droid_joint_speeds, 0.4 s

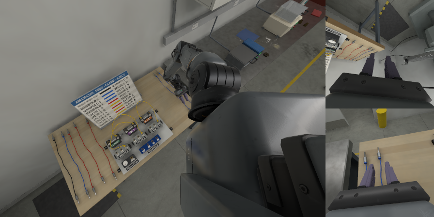R joints 13 65 -87 55 -58 38 115, -5 -514 71, -49 54 -68, 73 68 1, 31. L joints -48 27 -8 130 10 -38 6, 301 277 215, 68 -1 -73, 18 97 16, 31. Torso joints 738. Base. Head -87 67. Camera 163 -58 967, 2 -39 -92, -100 -5 0

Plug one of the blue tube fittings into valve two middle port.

[-0.01, -0.08, -0.02, -0.10, 0.02, 0.02, -0.01, 0.67, 0.00, 0.00, 0.00, 0.00, 0.00, 0.00, 0.00, 0.67, 0.000, 0.000, 0.000, 0.000, 0.00, 0.00]
